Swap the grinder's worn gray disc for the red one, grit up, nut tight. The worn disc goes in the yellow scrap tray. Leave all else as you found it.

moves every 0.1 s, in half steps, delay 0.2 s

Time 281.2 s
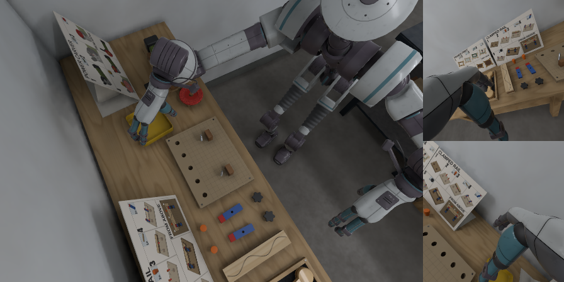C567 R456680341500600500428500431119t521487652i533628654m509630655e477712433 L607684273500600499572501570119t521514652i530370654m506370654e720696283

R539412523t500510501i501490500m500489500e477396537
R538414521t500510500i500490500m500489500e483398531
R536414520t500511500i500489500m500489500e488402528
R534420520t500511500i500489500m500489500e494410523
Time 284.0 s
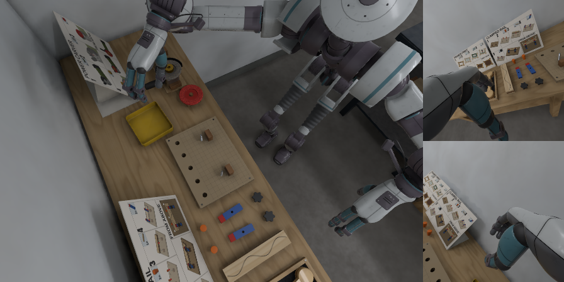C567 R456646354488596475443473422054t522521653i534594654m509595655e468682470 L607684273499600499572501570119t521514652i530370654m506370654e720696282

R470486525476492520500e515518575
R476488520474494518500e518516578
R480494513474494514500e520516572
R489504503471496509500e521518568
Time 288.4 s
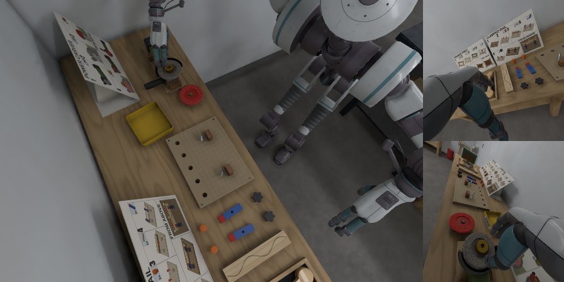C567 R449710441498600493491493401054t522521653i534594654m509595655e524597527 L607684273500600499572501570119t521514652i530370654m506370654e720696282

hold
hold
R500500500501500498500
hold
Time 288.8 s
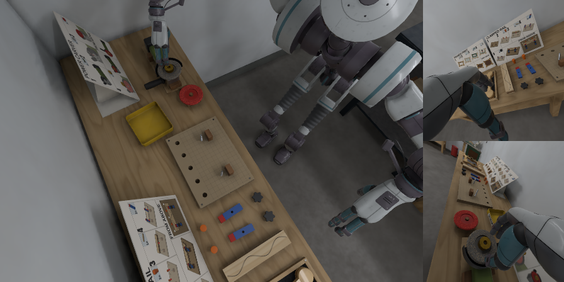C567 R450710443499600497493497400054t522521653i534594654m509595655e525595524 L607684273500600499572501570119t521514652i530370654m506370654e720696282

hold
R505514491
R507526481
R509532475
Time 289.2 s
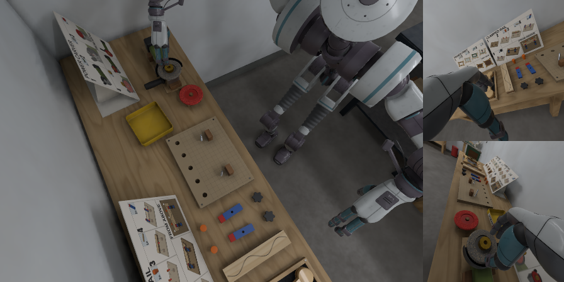C567 R450710443500600498493498400054t522521653i534594654m509595655e524594523 L607684273500600499572501570119t521514652i530370654m506370654e720696282

R508528477
R508526486
R504520493
R501518496
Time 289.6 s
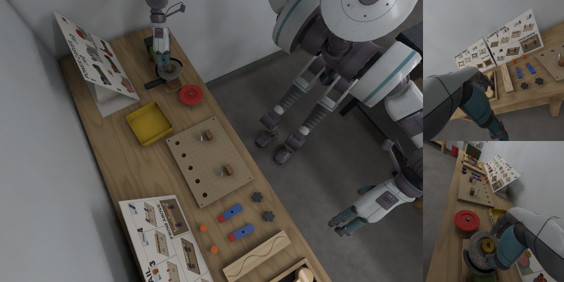C567 R452716439500600498493498400054t522521653i534594654m509595655e521596522 L607684273500600499572501570119t521514652i530370654m506370654e720696282

R501518498
R500520500
R500518500
hold
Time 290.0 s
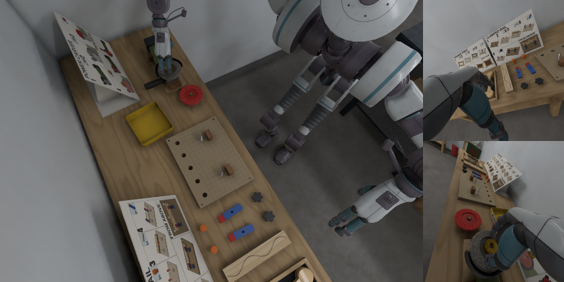C567 R452720438500600498493498400054t522521653i534594654m509595655e519598522 L607684274499600499572501570119t521514652i530370654m506370654e720696282

R500508500t500501500i500499500m500498499
Rt500503500
Rt501509500i500497500m500495499
R499506502t501515499i499494500m500493499
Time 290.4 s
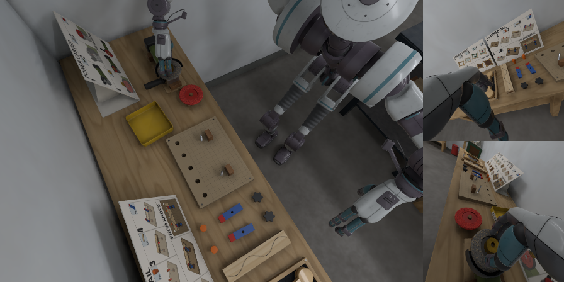C567 R452722438500600498493498400054t521521653i534594654m509595655e518599521 L607684273499600499572501570119t521514652i530370654m506370654e720696282

Rt501518497i499493499m500492498
Rt500498500i500502500m500503500
Rm500506501
Rt499490502i501505501
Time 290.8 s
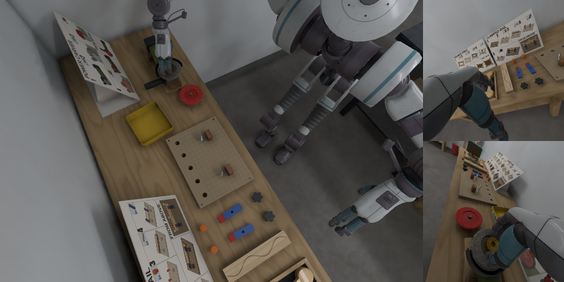C567 R452722439500600499493499400038t522530652i533589654m509588653e518598521 L607684274499600499572501570119t521514652i530370654m506370654e720696282

Rt499491502m500502501
Rt499495501i500499500m500499500
R499506502t500498500i500495500m500496500
R499504502t500499500m500495500
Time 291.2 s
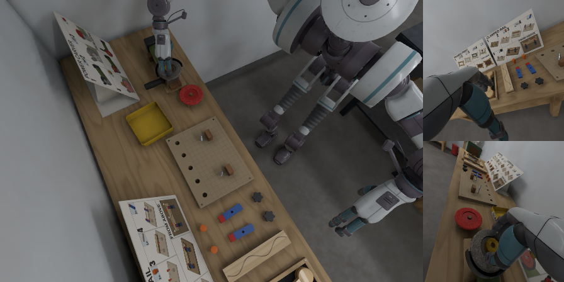C567 R452722438500600498493498400047t522526653i534593654m509593654e518599521 L607684273499600499572501570119t521514652i530370654m506370654e720696282

Ri500496500m500496500
Ri500495500m500496500
Rm500495500
Ri500496500
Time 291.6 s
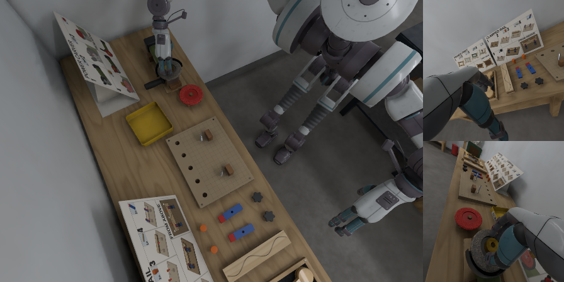C567 R452722438500600498493498400043t521526653i534589654m509589654e518599521 L607684273499600499572501570119t521514652i530370654m506370654e720696282

Ri500495500m500495500
Rm500495500
Rt500501500i499500500m500499500
Rt501510499i499497499m500497499
R499504504500492500500t502523495i499491497m500491496
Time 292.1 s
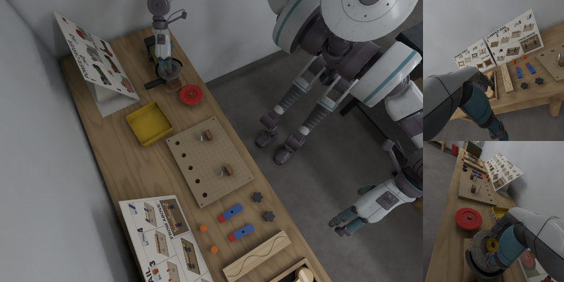C567 R452722438500600498493498400038t521525653i534583655m509583655e518599522 L607684273499600499572501570119t521514652i530370654m506370654e720696282

R499504502500454500500t503535490i498484495m499485493e471542517
R498504501498410499500t503533490i498483495m499483493
R498502501498386499500t501534489i498481494m499483493
R498502501498382499500e419572470
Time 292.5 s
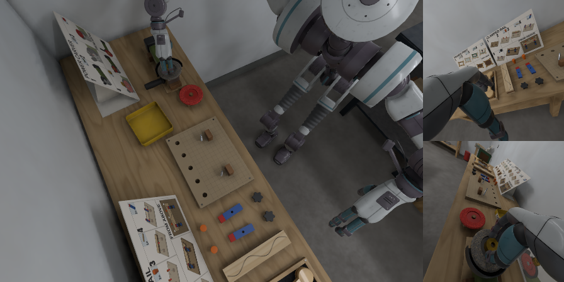C567 R453722438500600499513499401033t523529653i533582654m509582654e516601523 L607684273499600499572501570119t521514652i530370654m506370654e720696282

R498502501500382500500
R498502501501380498500
R496502501502380499500e437518412
R496502501502380499500
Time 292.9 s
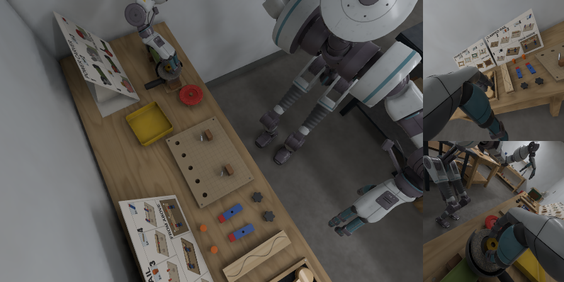C567 R453722438501600498582498443032t523530653i534582654m509583654e501616519 L607684273500600499572501570119t521514652i530370654m506370654e720696282

R498502499502380501500
R498502499502382501500
R500502500502382501500
R500500500502380501500
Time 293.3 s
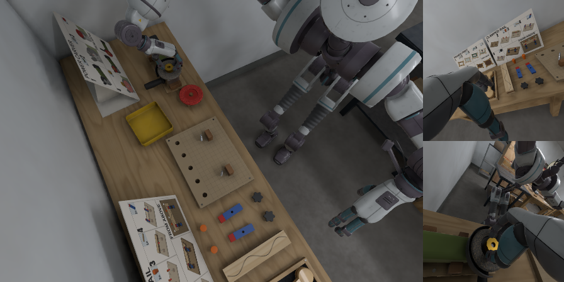C567 R452722438502600500597498523032t522530652i534582654m508583654e491618503 L607684273500600499572501570119t521514652i530370654m506370654e719696282

R500502500502380501500
R500502500502380501500
R500502500502380501500
R500502500502382501500
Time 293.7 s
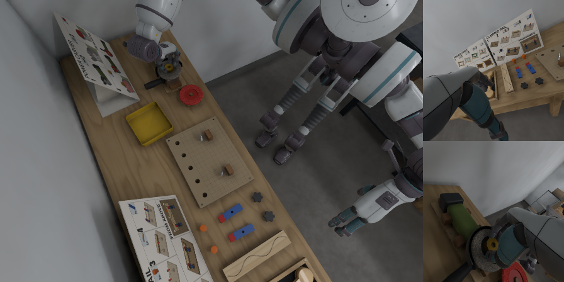C567 R452722438501600501557499582032t521530652i534582654m508583654e490614495 L607684273500600499572501570119t521514652i530370654m506370654e719696282

R502502501499382502500
R501502502499382502500e538498581
R501502502499386502500
R501502502499392502500e550510599
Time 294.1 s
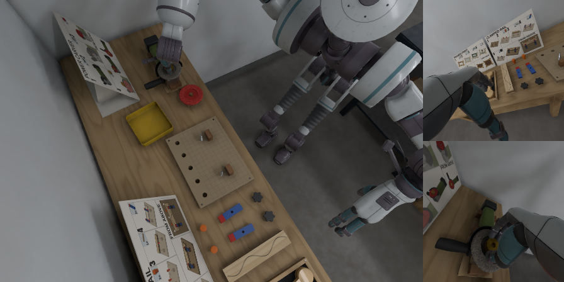C567 R452722438500600502467498594032t522530653i534582654m509583654e494612501 L607684273499600500572501570119t521514652i530370654m506370654e720696282

R502502501499396502500e569470573
R501502502499396502500e583452560
R501502502499396502500t501519496i499491498m500491497e584472573
R501502504498394499500t500502500i500499500m500499500
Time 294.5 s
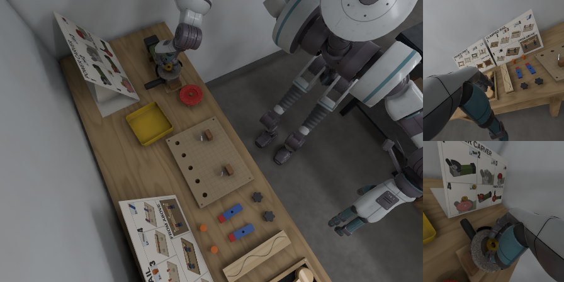C567 R452721438498600501411498546032t522529653i534581654m509582654e504610519 L607684274499600499572501570119t521514652i530370654m506370654e720696283

R501502504498404499500t500499500i500501500m500501500
R501502504498442501500
R501500502498490501500e512496508
R501498498498546499500t499500500
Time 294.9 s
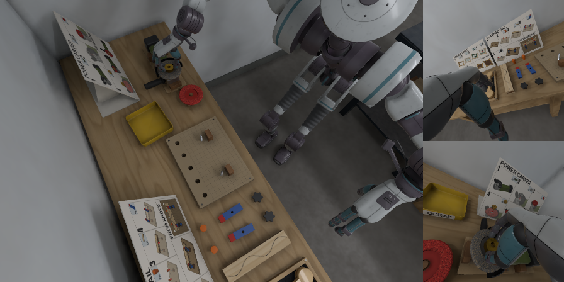C567 R452721438498600500402498480036t523527653i534584654m509584654e520607532 L607684274499600499572501570119t521514652i530370654m506370654e720696282

R501500498500586500500t500497500i499502500m500504500e444504447
R500500500500604500500t500494500i499508500m500509500
R500500500502606501500t500495500i499510500e428486398
R501500498502608501500t500498500i500507500
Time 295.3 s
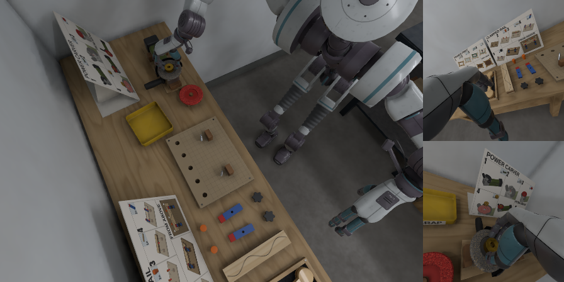C567 R452721439498600500401498516040t521526653i534585655m509586654e516607529 L607684274500600499572501570119t521514652i530370654m506370654e720696282

R501500498502610499500i500502500e438478376
R501500498502614499500t500501500
R499498498502616499500
R501500498503618497500
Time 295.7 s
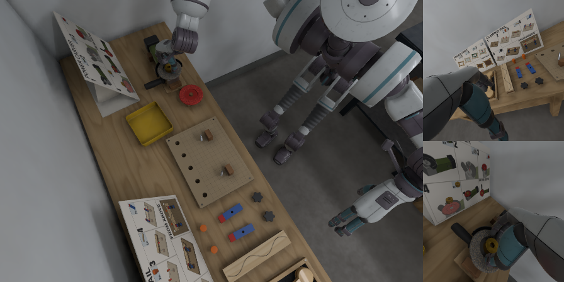C567 R452721439498600500440499580050t521522653i533593655m509593654e503605509 L607684273500600499572501570119t521514652i530370654m506370654e719696282

R499500498501618496500
R498500499501618498500
R498500499501620498500e477520471
R500500500501620498500
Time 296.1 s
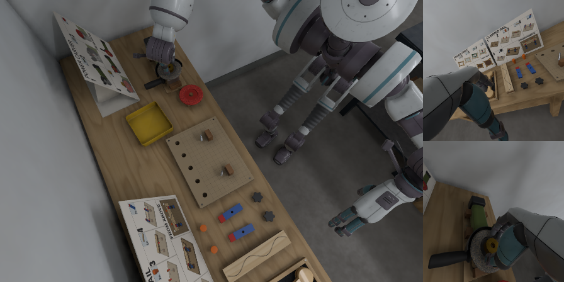C567 R452721438499600502518499598050t521523653i533593655m509593654e495605492 L607684273500600499572501570119t521514652i530370654m506370654e720696282

R500500500501618498500
R498500499499618498500
R498500501497620497500
R499500502497620497500
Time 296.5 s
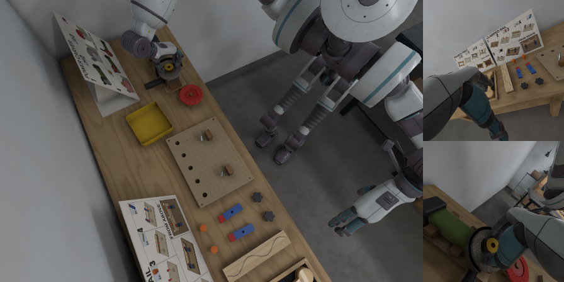C567 R452721438501600502585498552050t521523653i533593655m509593654e492609490 L607684273499600499572501570119t521514652i530370654m506370654e720696282

R499500502498618499500e528504574
R500500500498618499500
R501498498498620499500
R500500500496620499500t500503500i500497500m500497500e565470574
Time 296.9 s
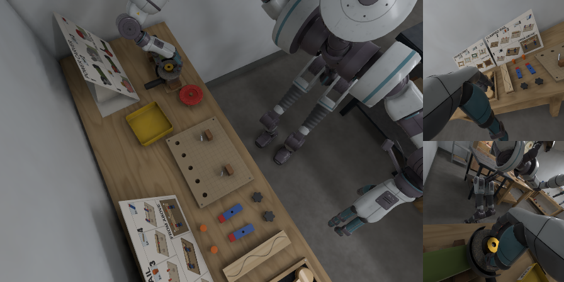C567 R452722439502600501596499472050t521523653i533593655m509593654e494612502 L607684274499600499572501570119t521514652i530370654m506370654e720696282

R500500500498618501500t500504500i500495500m500496500
R499500502498590501500m500496500
R501500502498546501500t501504500i500495500m500496500
Ri500495500m500496500
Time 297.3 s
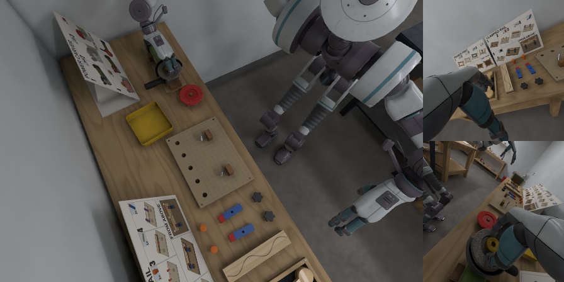C567 R452722438501600499545499410044t521526653i533589655m509590654e506605515 L607684274499600499572501570119t521514652i530370654m506370654e720696282

Rt500503500i500495500m500496500
Rt500503500i500495500m500496500
R498500499500472500500i500501500m500501500
R498500499500426500500t500504500i500501500
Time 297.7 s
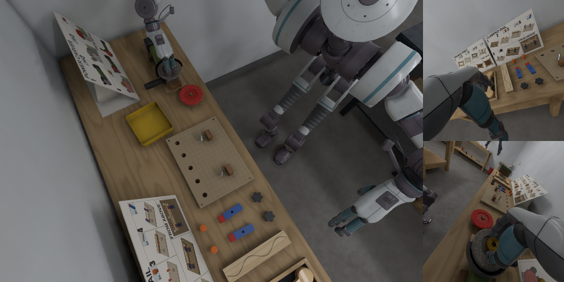C567 R452722439501600498534498406037t522528653i533585655m509586654e510603517 L607684273500600499572501570119t521514652i530370654m506370654e720696282

R496502499500394500500t500506499i500495499m500496499
R496504499500382500500t501519496i499488498m500489497
R499502498501382498500t502530491i498483496m500484495e437528425
R499500498502382499500t501529491i498484495
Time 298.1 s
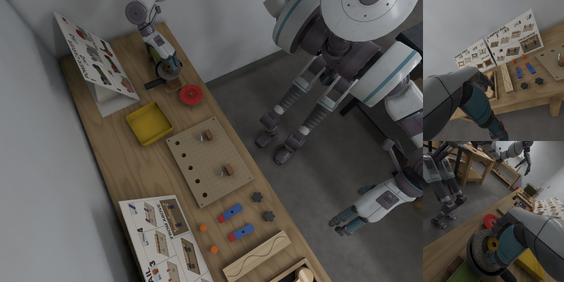C567 R452722439501600498577498436035t523530653i534584655m509586654e503609514 L607684274500600499572501570119t521514652i530370654m506370654e720696282

R499500498502380499500t501530491i498484495m500484495
R501500498502380501500t501529491
R501500498502380501500m499485495
R502500499502380501500t501529491i498486496e498476446
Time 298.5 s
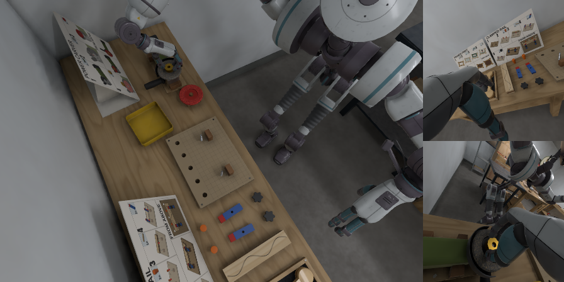C567 R452722439502600499599498515031t523531653i534582654m509584654e492613500 L607684273500600499572501570119t521514652i530370654m506370654e720696282

R502500499502380501500
R504500499502382501500
R504500499502382501500
R504500501502380501500
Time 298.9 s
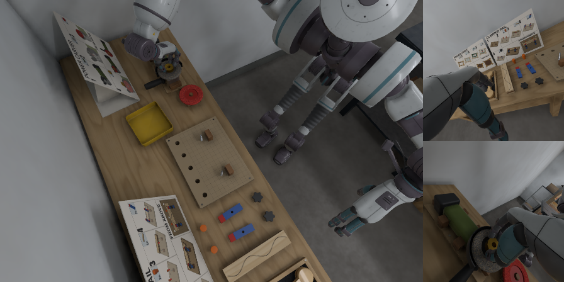C567 R452722439502600500563499577031t523531653i534581654m508584654e492609490 L607684273500600499572501570119t521514652i530370654m506370654e720696282

R504500501501380502500
R503500503501380502500e537488568
R503502503499382502500
R503502505499384502500
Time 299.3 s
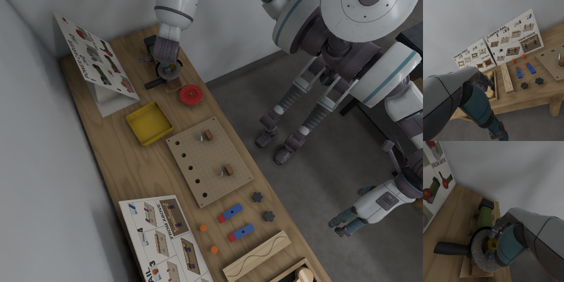C567 R452721438500600502475498597031t524531653i534581654m508584654e496606496 L607685273499600500572501570119t521514652i530370654m506370654e720696282

R503502503499388502500t499529491m500487495e561494595
R501502504499392502500e573482584
R501502504499394502500t499519495i498492498m500492497
R500502506499394502500t500505499i500498499m500498499e575510597
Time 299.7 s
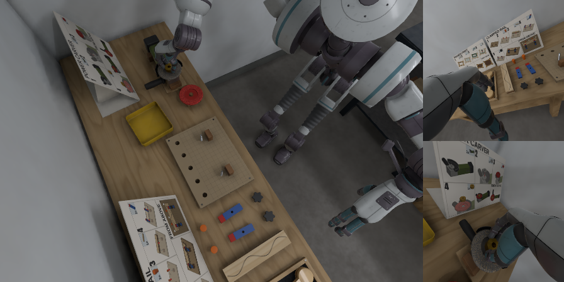C567 R452721438499600501413498549031t524530653i534580654m508583654e505606514 L607684274499600500572501570119t521514652i530370654m506370654e720696282

R500502506498400501500t500499500i500501500m499500500
R500502506498434501500m500501500
R499500504498480501500t498500500m500501500
R498500499500538500500i499500500m500502500
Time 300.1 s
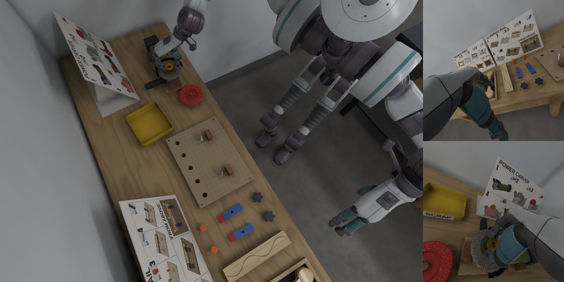C567 R452721438498600500402498481035t526528653i535582654m508583654e519605531 L607684274499600500572501570119t521514652i530370654m506370654e720696282

R498500499500584500500t499498500i499502500m500504500e445506452
R500500500500606500500t498495499i499509499m500507500e429494419
R501500498500606500500t498494499i499511499m501507500
R501500498502608501500i500507500e434480383
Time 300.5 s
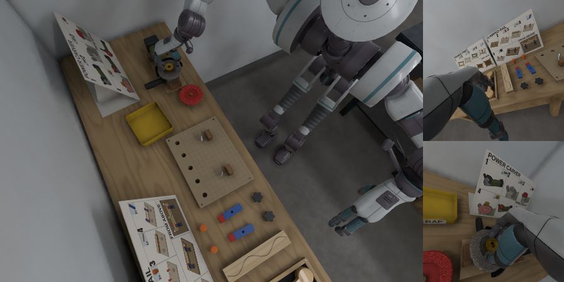C567 R452721439498600500401498514040t524526654i534584655m508586654e517606529 L607684274500600499572501570119t521514652i530370654m506370654e720696282

R501500498502614499500t499500500
R501500498502618499500
R501500496502618499500e441518413
R501500498502618499500t499502500e445532435
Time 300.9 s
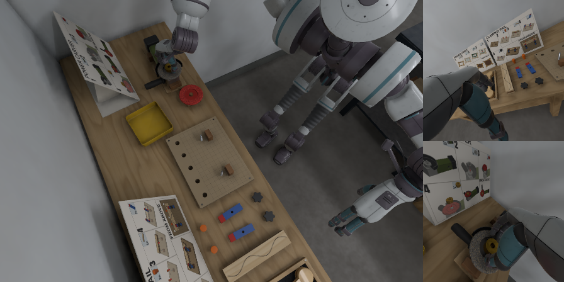C567 R452721439498600500440499580051t522521653i534593654m509592654e504603508 L607684273500600499572501570119t521514652i530370654m506370654e719696282

R500502500501618496500
R498502499501618496500
R499500498501620498500
R501500498501620498500
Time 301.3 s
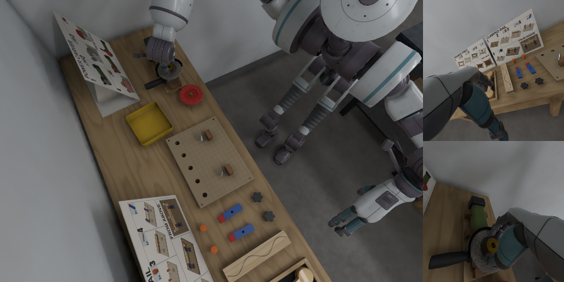C567 R452721439499600502508498600049t521523653i534593654m509592654e494608495 L607684273500600499572501570119t521514652i530370654m506370654e720696282

R500500500499618498500
R499502502499618498500
R498500501499620498500
R499500502499620498500
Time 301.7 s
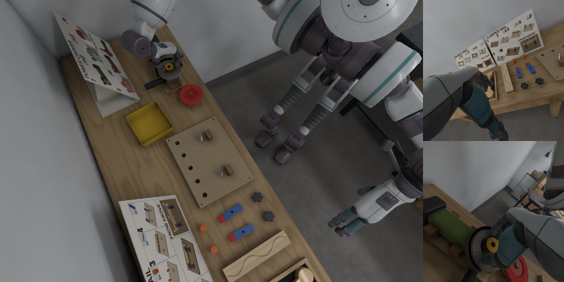C567 R452721438501600502579498561049t521524653i534593654m509592654e491612493 L607684273499600499572501570119t521514652i530370654m506370654e720696282

R500500500498618499500e530508579
R500500500498618499500
R500498500498620499500t500499500
R500500500498620501500t500503500i500496500m500497500e568470577
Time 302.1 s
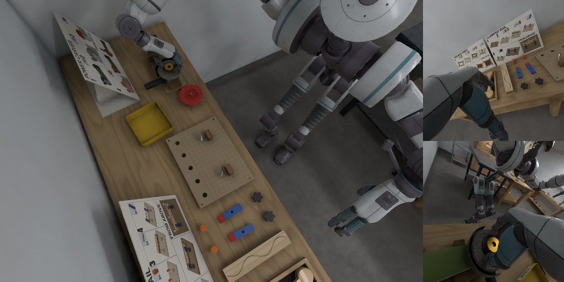C567 R452721439502600501596499472049t521524653i534593654m509592654e494615505 L607684273499600499572501570119t521514652i530370654m506370654e720696282

R502500501498618501500t500504500i500495500m500496500
R500498500498590501500m500496500
R500498500496546501500t500503500i500495500m500496500
R498500499498514501500t500503500i500495500m500496500
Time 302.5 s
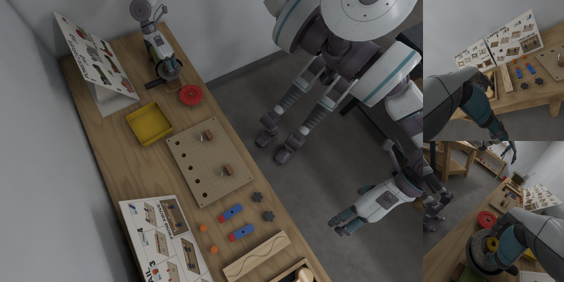C567 R452722439501600500553499415044t521525653i534590654m509590654e506609519 L607684274499600499572501570119t521514652i530370654m506370654e720696283

Rt500503500i500495500m500496500
Rt500499500i500495500m500496500
R500500500500470500500t500504499i499498499m500498499
R500500500500426500500t501516497i498493498m500493498
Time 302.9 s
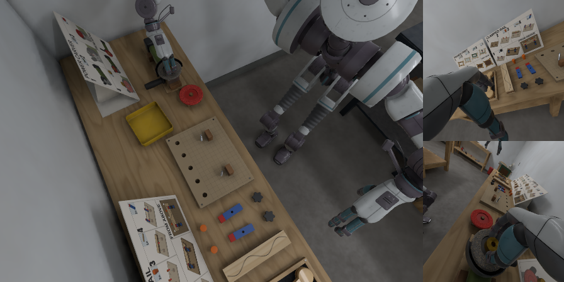C567 R452721439501600498534498406036t521529653i534585655m509586654e510606521 L607684273500600499572501570119t521514652i530370654m506370654e720696282

R498502501500394500500t502526493i498488496m499489495e430552458
R496502501500382500500t502528493i499487497m499488496
R496502499500380500500t502528492i499485496m499486495e435524418
R499500498502380499500i498485496
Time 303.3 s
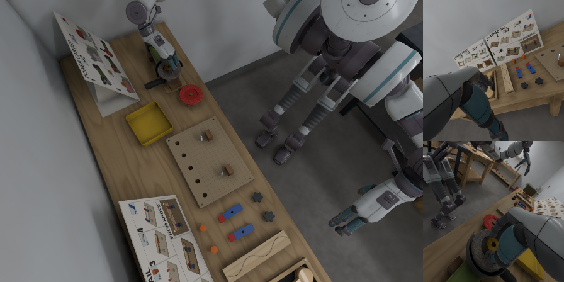C567 R453721439501600498577498436033t522531653i534584654m509585654e503613518 L607684274500600499572501570119t521514652i530370654m506370654e720696282

R499500498502382499500t501526492
R499500498502382501500
R501500498502380501500
R502500499502380501500
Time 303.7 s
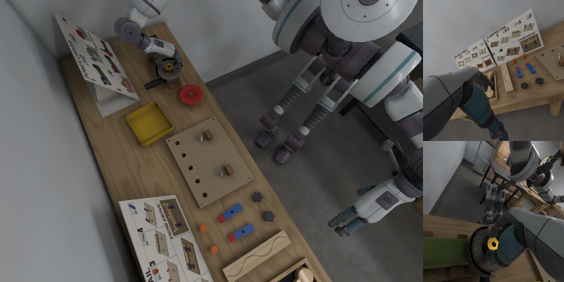C567 R452721439502600499599498514032t522532653i534583654m508585654e492616503 L607684273500600499572501570119t521514652i530370654m506370654e719696282

R502500499504380501500
R502500499502380501500
R502500499502380501500
R502500501501382502500
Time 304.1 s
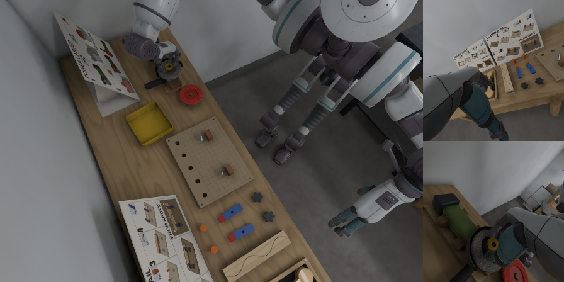C567 R452721439502600501564498577032t522531653i534582654m508584654e490613493 L607684273500600499572501570119t521514652i530370654m506370654e720696282

R503500503501382502500e531482548
R503502503499380502500
R503502503500380500500
R501502502499380502500t500528492i498488497m500488496e556498598
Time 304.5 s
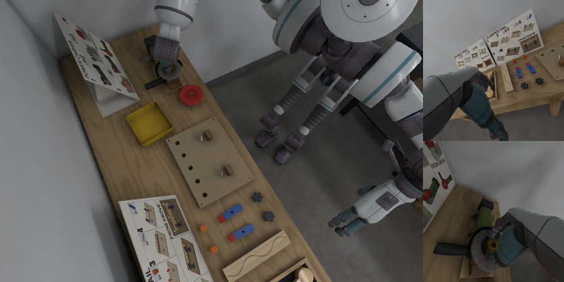C567 R452721438500600502486498599032t522530653i534581654m508583654e495609498 L607684273499600500572501570119t521514652i530370654m506370654e720696282

R501502502499386502500e574472580
R503502503499392502500e578474579
R501502504499398502500t499519496i499493498m500493498
R500502506499398502500t500504499i500498499m500498499e574510595
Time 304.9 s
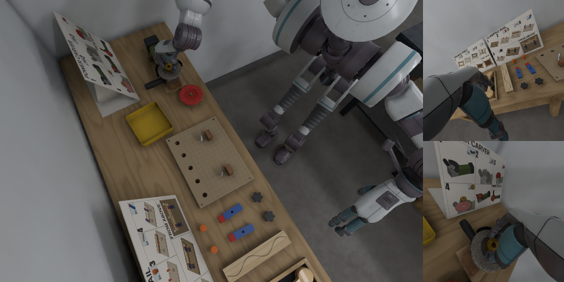C567 R452721438499600501417498556032t523530653i534581654m508583654e505607516 L607684274499600500572501570119t521514652i530370654m506370654e720696282

R498502506498402501500t500499500i500500499m500500499
R498502506498432501500m500501500
R499502504498474501500t498500500i499500500
R500502500500532500500m500501500
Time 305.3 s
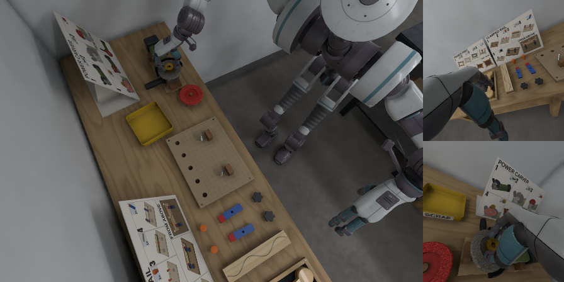C567 R452721438498600500402498482035t524527653i535583654m508583653e519607532 L607684274499600499572501570119t521514652i530370654m506370654e720696283

R500502500500578500500t499498500i499502500m500503500e448508457
R500502500500600500500t499494499i500508500m500507500
R501500498502602501500i500510500m500507500e428490406
R501500498502602499500t499497500i500507501m501505501
